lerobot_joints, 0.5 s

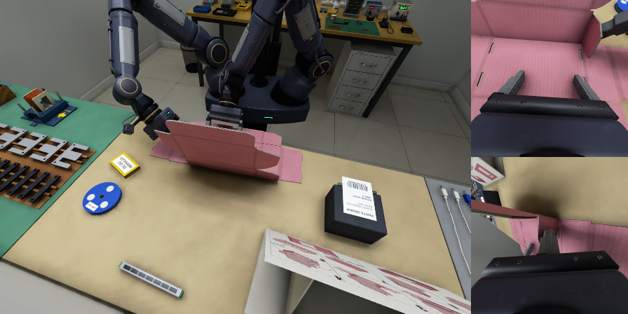R joints 46 33 34 103 12 45 -20, 475 -213 59, 20 68 -71, -5 -72 -70, 0. L joints -61 55 -3 118 -104 47 147, 391 -108 18, 76 -7 -64, -10 -100 0, 100. Torso joints 430. Base. Camera 906 7 554, -64 -8 -76, -14 99 2
{"right_j1.pos": 46.1, "right_j2.pos": 32.6, "right_j3.pos": 34.0, "right_j4.pos": 103.1, "right_j5.pos": 11.6, "right_j6.pos": 44.7, "right_j7.pos": -20.0, "right_grip.pos": 0, "left_j1.pos": -61.1, "left_j2.pos": 55.4, "left_j3.pos": -2.5, "left_j4.pos": 118.3, "left_j5.pos": -104.3, "left_j6.pos": 47.1, "left_j7.pos": 146.8, "left_grip.pos": 91, "t1.pos": 429.9, "forward.pos": 0.0, "left.pos": 0.0, "turn_left.pos": 0.0}

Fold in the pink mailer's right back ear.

{"right_j1.pos": 16.4, "right_j2.pos": 26.9, "right_j3.pos": 15.0, "right_j4.pos": 114.2, "right_j5.pos": -3.3, "right_j6.pos": 18.4, "right_j7.pos": 3.8, "right_grip.pos": 0, "left_j1.pos": -60.3, "left_j2.pos": 56.4, "left_j3.pos": -2.5, "left_j4.pos": 118.0, "left_j5.pos": -104.2, "left_j6.pos": 45.7, "left_j7.pos": 146.5, "left_grip.pos": 91, "t1.pos": 428.7, "forward.pos": 0.0, "left.pos": 0.0, "turn_left.pos": 0.0}
